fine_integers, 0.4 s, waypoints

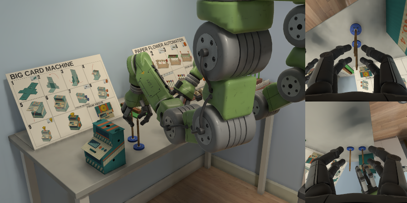R 564 -136 904, 23 60 -77, -94 35 0, 59, tips 18 -38 147, 18 38 146, -18 38 147, -18 -38 147. L 598 12 916, 31 -14 -94, 43 90 1, 23, tips 19 20 146, 18 -19 146, -18 -19 146, -18 19 147. Base. Camera -249 721 1426, 68 -64 -37, -69 -72 -3
56387,-13612,90362,-14352,20695,5218,5946,1840,-3774,14663,1842,3772,14646,-1842,3779,14663,-1842,-3790,14666,59770,1203,91568,6220,27308,-1016,2286,1853,1957,14643,1842,-1929,14643,-1842,-1863,14630,-1842,1858,14666,0,0,0

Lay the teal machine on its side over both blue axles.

56386,-13614,90362,-14348,20692,5227,5967,1840,-3795,14665,1842,3801,14647,-1842,3838,14657,-1842,-3850,14660,59810,1159,95316,6219,27299,-1019,2167,1855,1913,14640,1842,-1974,14642,-1842,-1800,14632,-1842,1794,14658,9,-5,1
